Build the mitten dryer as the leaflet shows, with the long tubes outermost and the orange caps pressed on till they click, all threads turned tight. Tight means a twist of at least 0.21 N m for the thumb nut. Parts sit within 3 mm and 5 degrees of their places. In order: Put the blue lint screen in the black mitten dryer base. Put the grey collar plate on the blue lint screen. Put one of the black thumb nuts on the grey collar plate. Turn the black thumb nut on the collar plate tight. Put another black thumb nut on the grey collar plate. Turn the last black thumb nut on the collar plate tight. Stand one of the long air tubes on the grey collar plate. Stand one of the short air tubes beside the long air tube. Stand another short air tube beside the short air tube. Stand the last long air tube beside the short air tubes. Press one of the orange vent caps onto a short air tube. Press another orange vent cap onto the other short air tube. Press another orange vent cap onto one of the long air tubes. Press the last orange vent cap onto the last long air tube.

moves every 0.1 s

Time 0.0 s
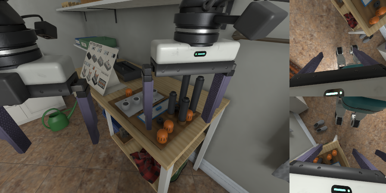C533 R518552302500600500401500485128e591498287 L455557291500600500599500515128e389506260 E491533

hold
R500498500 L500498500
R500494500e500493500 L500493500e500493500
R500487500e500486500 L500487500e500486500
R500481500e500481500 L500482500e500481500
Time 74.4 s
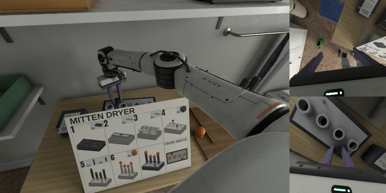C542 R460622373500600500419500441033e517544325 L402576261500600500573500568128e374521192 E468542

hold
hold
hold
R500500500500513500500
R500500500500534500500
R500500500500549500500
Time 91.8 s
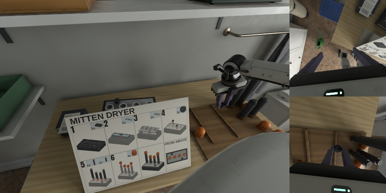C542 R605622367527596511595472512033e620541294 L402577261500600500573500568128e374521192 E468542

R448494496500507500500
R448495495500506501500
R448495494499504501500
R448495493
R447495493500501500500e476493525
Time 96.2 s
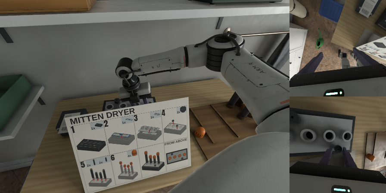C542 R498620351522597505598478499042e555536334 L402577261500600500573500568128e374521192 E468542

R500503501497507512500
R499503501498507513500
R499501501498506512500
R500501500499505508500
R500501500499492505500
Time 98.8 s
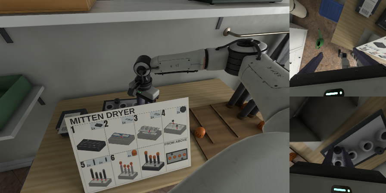C542 R498622351500600500421500561030e569539332 L402577261500600500573500568128e374521192 E468542

R500500501500500500490
R500500501500500500490
R500500501500500500490
R500501501
R500501501500512500500
R500502501500534500500e499498501
R500502501500549500500
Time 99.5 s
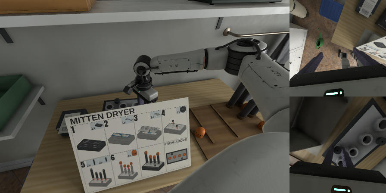C542 R498622351500600500445500583030e569538332 L402577261500600500573500568128e374521192 E468542

R500502500500553500500
R500501500500554500500
R501501500500554500500e500499501
R501501500500554500500
R501501499500553500500
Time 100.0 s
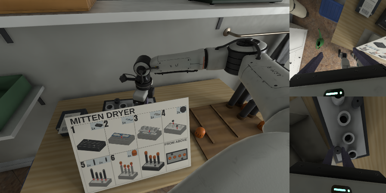C542 R498622352500600500541500591030e569538332 L402577261500600500573500568128e374521192 E468542

R500501499500553500500
R500501499500554500500e499499501
R500501499500554500500
R500501499500553500500
R500501498500553500500
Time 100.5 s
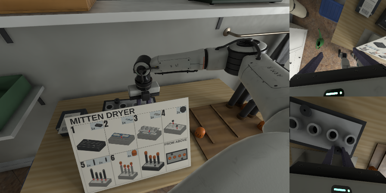C542 R498622352500600500597500524030e569538332 L402577261500600500573500568128e374521192 E468542

R500501498500553500500e499499501
R499501498500553500500
R499501498500553500500
R499501498500554500500
R499501498500554500500e498499501
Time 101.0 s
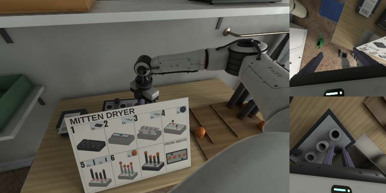C542 R498622352500600500565500424030e569539332 L402577261500600500573500568128e374521192 E468542

R498501499500553500500
R498501499500553500500
R498501499500541500500
R498501499500520500500
hold
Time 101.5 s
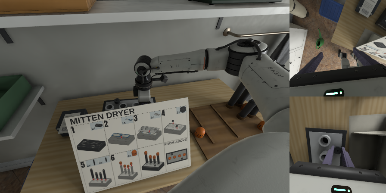C542 R498622351500600500502500400030e569539332 L402577261500600500573500568128e374521192 E468542

hold
R498501500500499500511
hold
hold
hold
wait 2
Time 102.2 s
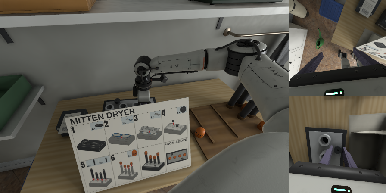C542 R498622351500600500502500400041e569539332 L402577261500600500573500568128e374521192 E468542

R500500500500496500500
R500500500500479500500
R500500500500460500500e500498501
R500500500500451500500
R500499499500450500500
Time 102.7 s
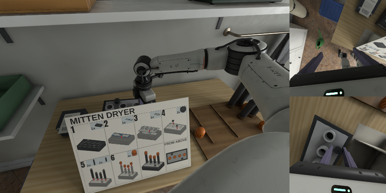C542 R498622351500600500550500414041e568538332 L402577261500600500573500568128e374521192 E468542

R500499500500450500500
R500500500500449500500
R500501500500449500500e500498501
R500500500500450500500
R500500500500450500500
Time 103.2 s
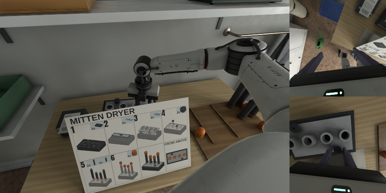C542 R498622351500600500598500481041e568538332 L402577261500600500573500568128e374521192 E468542

R500500500500449500500
R500500500500449500500
R500500500499450500500e500498501
R500500500499450500500
R499500500500450501500
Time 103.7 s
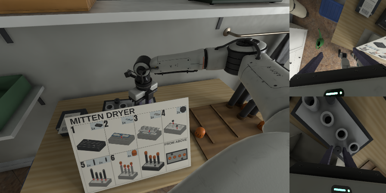C542 R498622351501600500565500576041e568538332 L402577261500600500573500568128e374521192 E468542

R500500500500449501500
R500500500500449500500
R500500500500450500500e500498501
R500500500500450500500
R500500500500449500500
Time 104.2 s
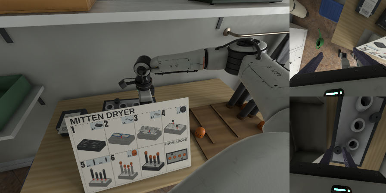C542 R498622351500600500486500599041e569538332 L402577261500600500573500568128e374521192 E468542

R500500500500449500500
R500500500500450500500
R500500500500453500500e500498501
R500500500500471500500
R500500500500490500500
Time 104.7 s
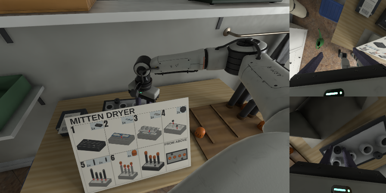C542 R498622351500600500413500549041e569538332 L402577261500600500573500568128e374521192 E468542

hold
R500500500500500500460
hold
hold
hold
hold
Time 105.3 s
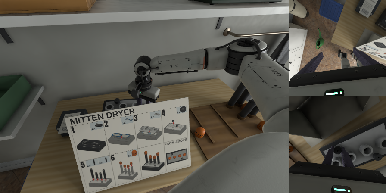C542 R498622351500600500412500547030e569538332 L402577261500600500573500568128e374521192 E468542

hold
R500500501500504500500
R500500501500521500500
R500500501500540500500
R500500500500549500500
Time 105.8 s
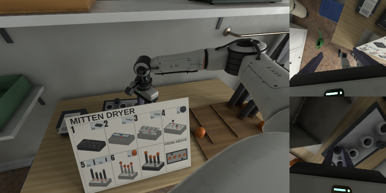C542 R498622351500600500438500578030e569539332 L402577261500600500573500568128e374521192 E468542

R500500500500550500500
R500500500500551500500e500498501
R500500500500551500500
R500500500500550500500
R500500500500550500500
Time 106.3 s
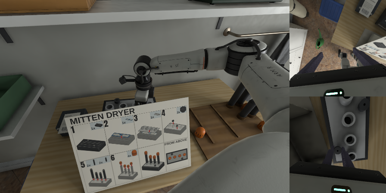C542 R498622351500600500528500596030e569539332 L402577261500600500573500568128e374521192 E468542

R500500499500551500500e499499501
R500500499500551500500
R500500499500550500500
R500500499500550500500
R500500499500551500500e499499501
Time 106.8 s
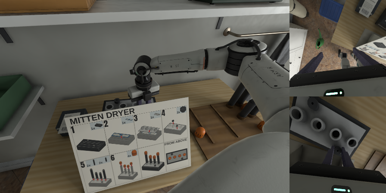C542 R498622352500600500594500533030e569539332 L402577261500600500573500568128e374521192 E468542

R500500499500551500500
R499500499500550500500
R499500498500550500500
R499499498500551500500e500498501
R499499498499551500500
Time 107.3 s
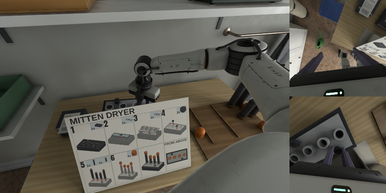C542 R498622351500600500581500442030e569538332 L402577261500600500573500568128e374521192 E468542

R499499499499550500500
R498499499500550500500
R498499499500550500500e498499501
R498499499499547500500
R498499499500530500500
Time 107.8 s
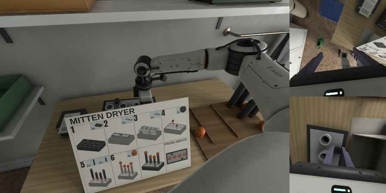C542 R498622351500600500506500400030e569538332 L402577261500600500573500568128e374521192 E468542

hold
hold
hold
R498499500499499500511
hold
hold
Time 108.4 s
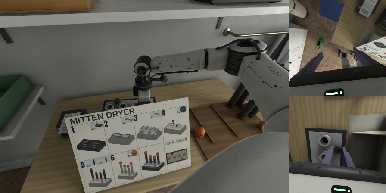C542 R498622351500600500502500400041e568539332 L402577261500600500573500568128e374521192 E468542

R500500500500500500500
R500500500500489500500
R500500500500468500500
R500500500500454500500e501499500
R500500500500450500500
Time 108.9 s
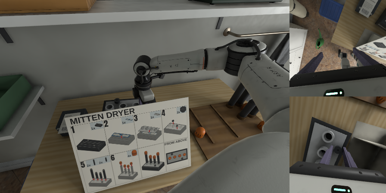C542 R498622351500600500542500409041e568539332 L402577261500600500573500568128e374521192 E468542

R500500500500450500500
R500501500500449500500e500499501
R500500500500449500500
R500500500500450500500
R500500500500450500500
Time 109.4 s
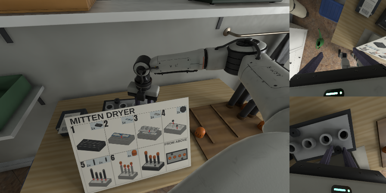C542 R498622351500600500598500481041e568538332 L402577261500600500573500568128e374521192 E468542

R500500500500449500500
R500500500500449501500e501498501
R500500500500450501500
R500500500500450500500
R500500500500450500500
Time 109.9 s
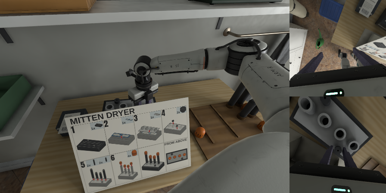C542 R498622351500600500572500569041e569538332 L402577261500600500573500568128e374521192 E468542

R500500500500449500500
R501500500500449500500
R500500500500450500500e499498501
R500500500500450500500
R500500500500449500500
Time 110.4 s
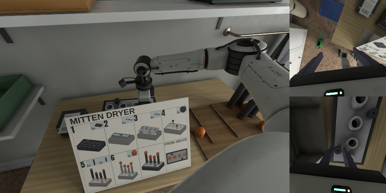C542 R498622351500600500486500599041e569538332 L402577261500600500573500568128e374521192 E468542

R500500500500449500500
R500500500500450500500
R500500500500450500500e499498501
R500500500500461500500
R500500500500481500500
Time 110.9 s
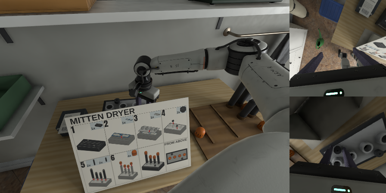C542 R498622351500600500414500551041e569538332 L402577261500600500573500568128e374521192 E468542

hold
hold
R500500500500501500460
hold
hold
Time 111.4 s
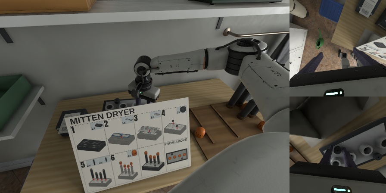C542 R498622351500600500412500548041e569538332 L402577261500600500573500568128e374521192 E468542

hold
hold
hold
R500500500500511500500
R500500500500531500500
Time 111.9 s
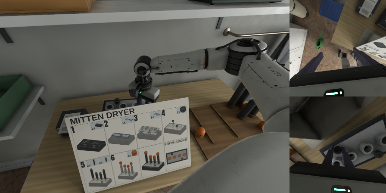C542 R498622351500600500419500559030e569538332 L402577261500600500573500568128e374521192 E468542

R500500500500545500500
R500500500500550500500e499499501
R500500500500551500500
R500500500500551500500
R500499500500550500500
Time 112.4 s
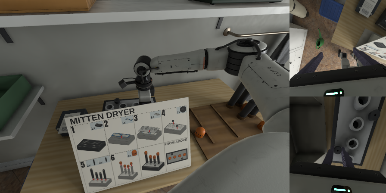C542 R498622351500600500500500600030e569539332 L402577261500600500573500568128e374521192 E468542

R500499500500550500500e500498501
R500499500500551500500
R500499499500551500500
R500499499500550500500
R500499499499550500500e499499501
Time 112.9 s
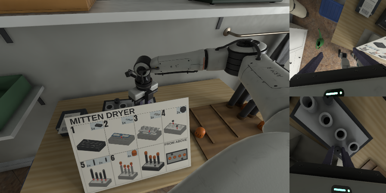C542 R498622351500600500575500566030e569539332 L402577261500600500573500568128e374521192 E468542

R500499499500551500500
R500499499500551500500
R499499499499551500500
R499499499500550500500e500498501
R499499499500550500500
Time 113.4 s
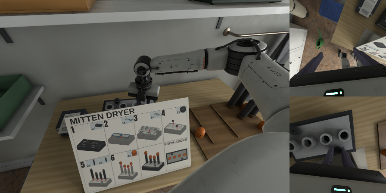C542 R498622351500600500595500468030e569538332 L402577261500600500573500568128e374521192 E468542

R499499499500551500500
R499499499500551500500
R499499499500550500500e499499501
R499499499500550500500
R498499499500551500500
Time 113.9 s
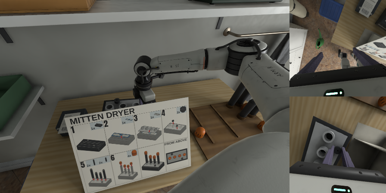C542 R498622351500600500529500404030e569538332 L402577261500600500573500568128e374521192 E468542

R498499499500539500500
R498499499500519500500
hold
hold
R498499500500499500511
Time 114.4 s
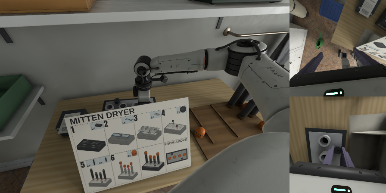C542 R498622351500600500502500400030e569539332 L402577261500600500573500568128e374521192 E468542

hold
hold
hold
R501500500500496500500
R501500500500479500500e500498501
